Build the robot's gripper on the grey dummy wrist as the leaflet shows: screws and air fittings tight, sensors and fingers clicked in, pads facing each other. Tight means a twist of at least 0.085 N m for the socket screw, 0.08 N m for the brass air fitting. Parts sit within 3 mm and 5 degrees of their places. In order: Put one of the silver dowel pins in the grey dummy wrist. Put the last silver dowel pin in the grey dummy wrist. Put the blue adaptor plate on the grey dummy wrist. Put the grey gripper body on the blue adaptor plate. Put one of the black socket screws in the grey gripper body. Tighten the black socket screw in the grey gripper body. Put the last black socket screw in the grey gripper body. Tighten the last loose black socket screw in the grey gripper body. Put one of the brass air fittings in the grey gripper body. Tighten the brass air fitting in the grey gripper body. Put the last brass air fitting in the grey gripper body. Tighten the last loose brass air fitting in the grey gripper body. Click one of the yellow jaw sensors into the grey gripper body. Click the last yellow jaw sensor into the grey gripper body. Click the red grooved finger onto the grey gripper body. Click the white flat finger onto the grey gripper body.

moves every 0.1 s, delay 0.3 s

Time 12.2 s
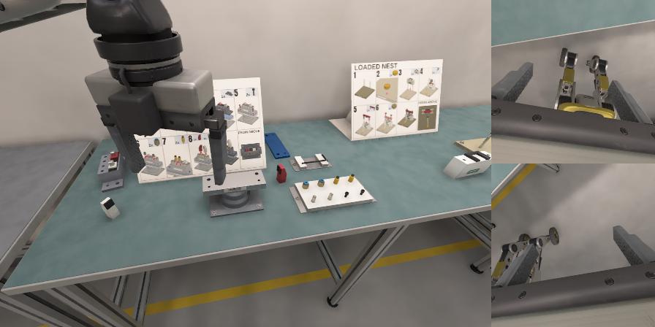C540 R641554292500600500598500480110e625507222 L476546302500600500598500480110e406507301 E511539

hold
B503500504
B510500516
B519501532
R499500503 L499501502 B527501547
R499500503 B534502558
R499500502 B540502566
B542503571
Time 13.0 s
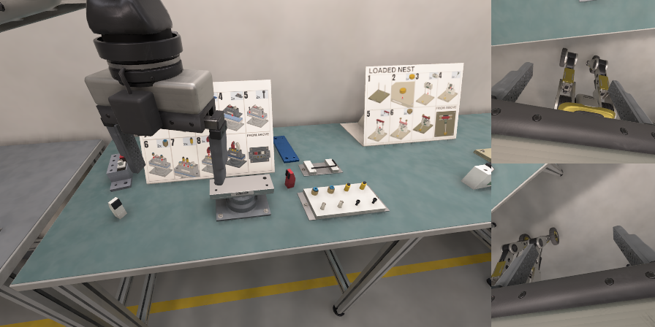C540 R640554292500600500598500480110e624507218 L476546302500600500598500480110e407507301 E511539

B542503571
B539502566
B534502558
B527501547
B519501533
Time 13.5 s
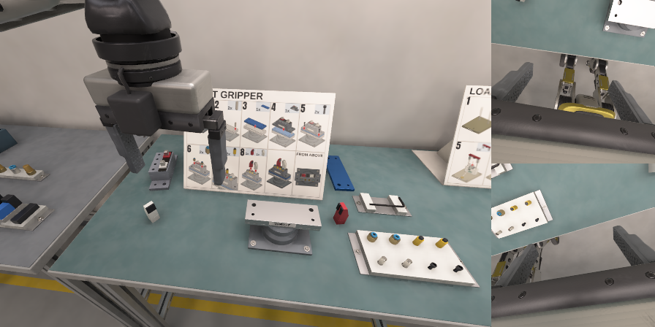C540 R640554292500600500598500480110e624506222 L476546302500600500598500480110e406507300 E511539

R501500498 B510500517
R501500497
L501499499
hold
hold
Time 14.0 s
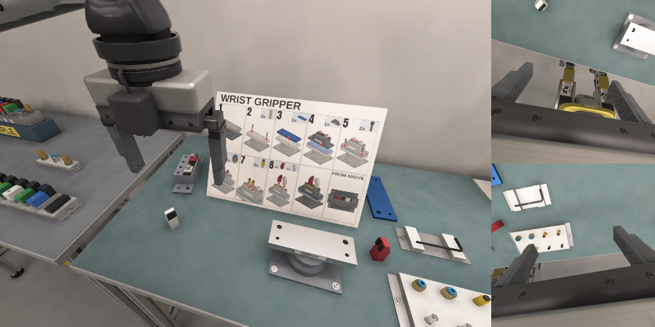C540 R641554292500600500598500480110e624507222 L476546302500600500598500480110e406507300 E511539

hold
hold
hold
E490504
E465515
E436527
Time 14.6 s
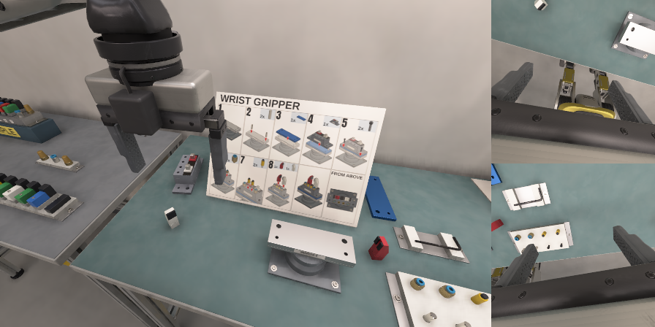C540 R640554292500600500598500480110e624507222 L476546302500600500598500480110e406507301 E511539

E415536
E415536
E438526
hold
hold
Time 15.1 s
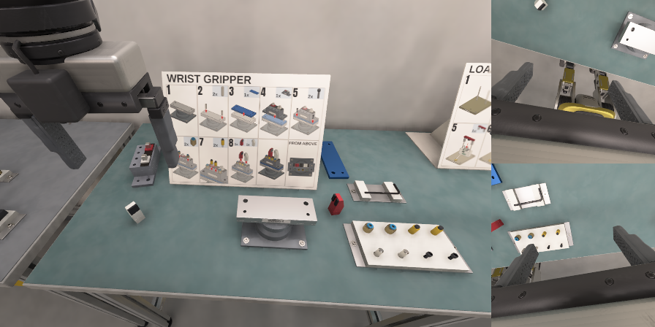C547 R614552334500600500599500511110e621504262 L455543293500600500599500511110e388505270 E494547

hold
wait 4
L500500501
L501501503501501500500
L501502506503503500500
L502503510506504500500e501497499
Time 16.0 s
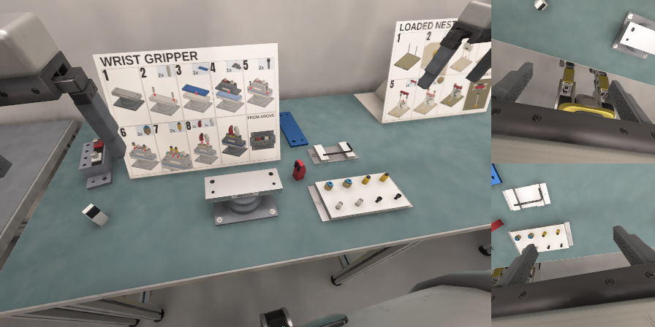C550 R601551348500600500597500523110e616503277 L448542288500600500597500523110e384504258 E487550

L503503514508506500500e501495498
L504503518510508501500e502494499
L505503522512510501500e502495500
L505503525514513502500e502494499
L505502528516516504500e503493499
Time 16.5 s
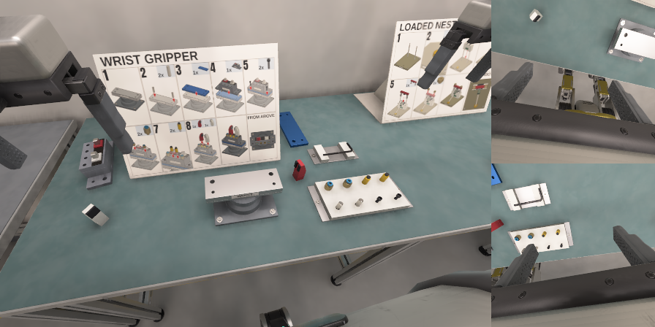C550 R601551348500600500597500523110e616503277 L449543293500600509599498515110e385502258 E487550

L506500531518518505500e503493499
L508498534519520506500e503492499
L509495535521523508500e503491498
L510492534523527511500e503490496
L512489533524530515500e504489497
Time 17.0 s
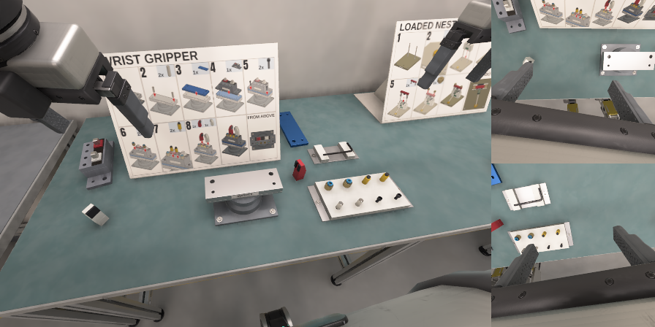C550 R601551348500600500597500523110e616503277 L452544308501593537599505487110e386498257 E487550

L516486531525532518500e505489498
L519484527526534520500e504489496
L523483521527536522500e504489495
L527482515527538524500e504489494
L531482508528539525500e504489494
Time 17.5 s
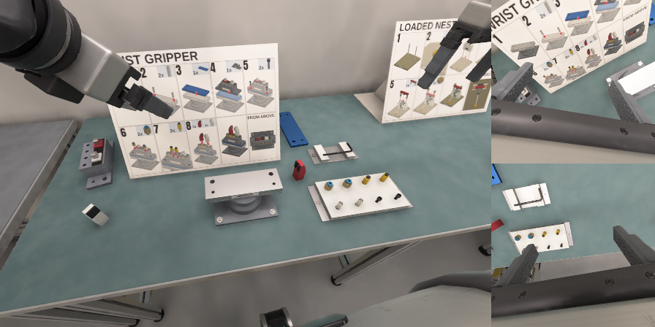C550 R601551348500600500597500523110e616503277 L459539326509570571574542448110e389493256 E487550

L534481500528539524500e502491493
L537482491527539522500e501493493
L537483483525538518500e499496492
L535484477522537513500e497498492
L530485472518535508500e494501492
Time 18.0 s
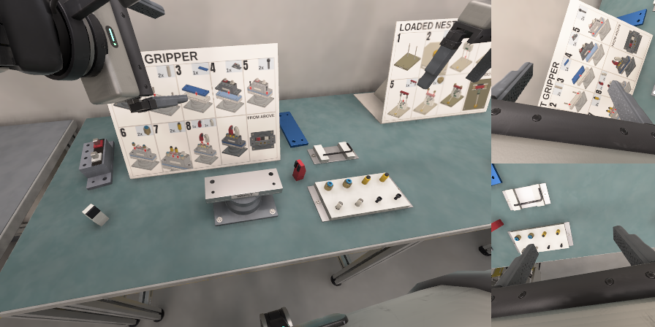C550 R601551348500600500597500523110e616503277 L477529330546538580498591458110e391487253 E487550

L523487468512533506500
L515491466507530505500
L507494467504527505500e490510493
L499500469501524507500e490511493
L490507471498521511500e490511493
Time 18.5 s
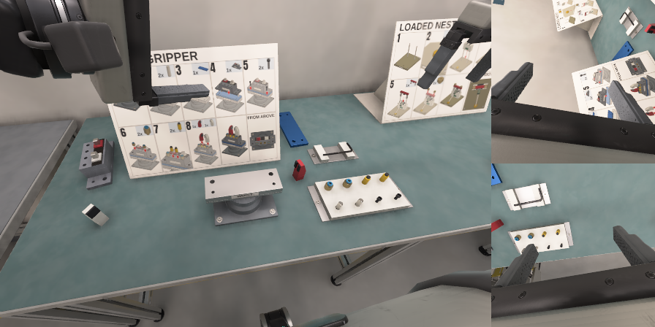C550 R601551348500600500597500523110e616503277 L491522316580529552469595496110e388487248 E487550

L482512475497518514500e490510492
L474516479496515517500e491510493
L468520484496511519500e492510493
L462522489495507521500e493509493
L457523492494504522500e494508493
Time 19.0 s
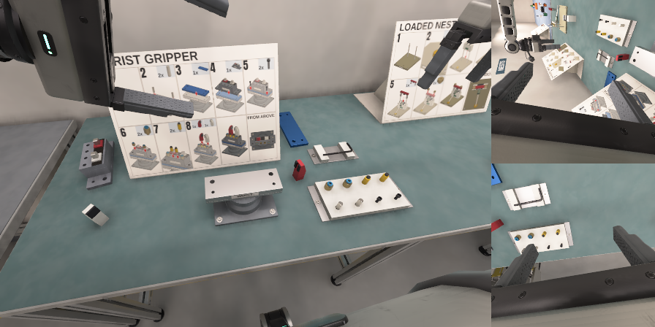C550 R601551348500600500597500523110e616503277 L486525301587545518453588510110e383493244 E487550

L453521495494501522500e494508493
L450519498495498523500e494507493
L449517499495496523500e495507494
L449514500495494522500e495507494
L449511500495492521500e496506494
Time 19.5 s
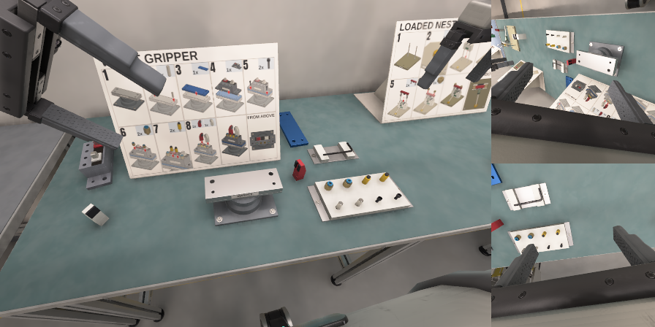C550 R601551348500600500597500523110e616503277 L464536296565576505424564508110e379498240 E487550

L451508499495491520500e496505494
L454505498495490518500e497505495
L458503497496490516500e497504495
L462501497497490514500e497504494
L467499496497491513500e498503497
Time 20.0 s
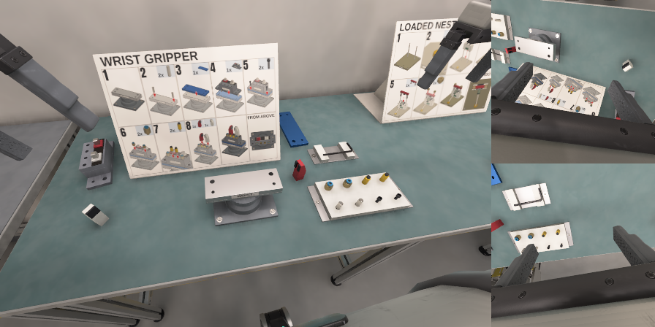C550 R601551348500600500597500523110e616503277 L436542296530595504405530492110e376501236 E487550

L471499496497492511500e499503498
L476499497498493509500e499502498
L482499497498495507500e499502498
L488499498499496505500
L493499499499497503500
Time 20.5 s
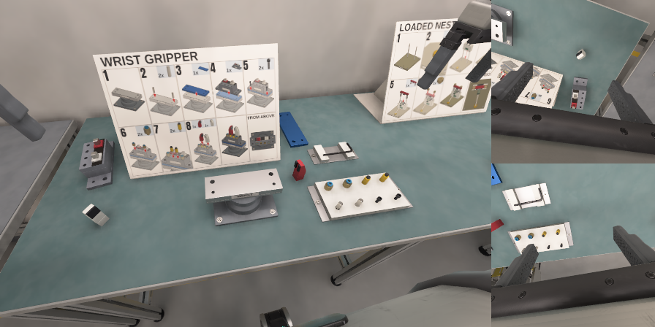C550 R601551348500600500597500523110e616503277 L417543294507600501404507474110e375504234 E487550

L497499499
hold
hold
hold
R501501500
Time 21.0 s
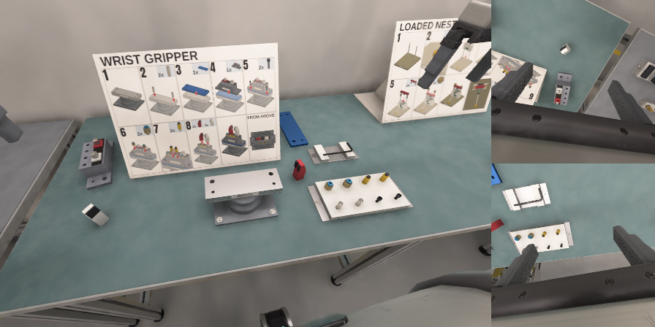C550 R601550348500600500597500523110e616503277 L413542293500600500405500469110e375504234 E487550

R502502501502502500500
R504504503503504500500
R506506504504505501500 L500500500
R508508505506506501500e505505493
R508509506507507501500e506506491
R508510508508508501500e507511492
R508513510509509502500e508514490
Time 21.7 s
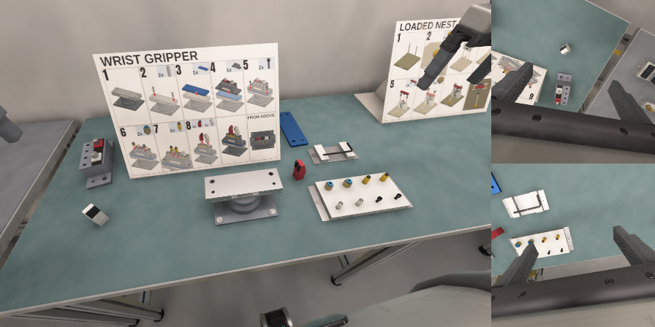C550 R604553349499600506599500516110e618505275 L413542293500600500405500469110e375504234 E487550

R507515512511510503500e508515490
R504516513512510505500e508517489
R500517515513510506500e507520492
R496517518514510507500e506523494
R490517521514509508500e505527496
